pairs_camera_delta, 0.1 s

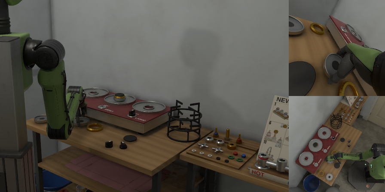R -342 129 2017, 6 93 36, -1 -36 93, 90, tips 15 -4 125, 24 102 126, 6 101 125, -10 40 60. Base. Camera 1559, 2 -95 -30

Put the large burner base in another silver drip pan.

position x=+0 y=-2 z=+0 rotation rx=-0.1 ry=+0.0 rz=+0.0 grip=-15 thumb thumb_x=+1 thumb_y=+29 thumb_z=+1 index index_x=-1 index_y=-14 index_z=+3 middle middle_x=+0 middle_y=-16 middle_z=+0 ring ring_x=+0 ring_y=+1 ring_z=-2
